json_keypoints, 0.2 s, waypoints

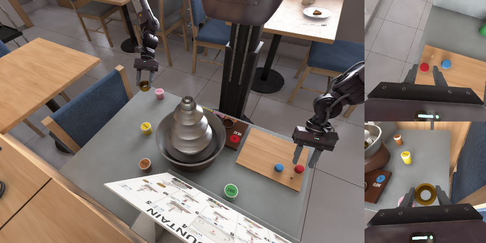R 312 -347 852, 72 20 -67, 26 -96 0, 54. L 358 399 817, 49 11 -87, 21 -98 -1, 40. Base. Camera 802 230 1455, -49 -37 -79, -52 85 -8
{"right": {"points": [225.9, -370.3, 932.3, 302.3, -311.2, 852.2, 321.7, -382.2, 852.1]}, "left": {"points": [299.7, 385.8, 921.4, 364.2, 369.6, 817.1, 351.7, 428.1, 817.5]}, "base": [0.0, 0.0, 0.000]}

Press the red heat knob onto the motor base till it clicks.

{"right": {"points": [247.4, -344.8, 977.9, 315.5, -278.9, 897.7, 341.8, -337.2, 897.6]}, "left": {"points": [299.5, 386.4, 921.2, 364.0, 370.0, 816.9, 351.4, 428.5, 817.2]}}
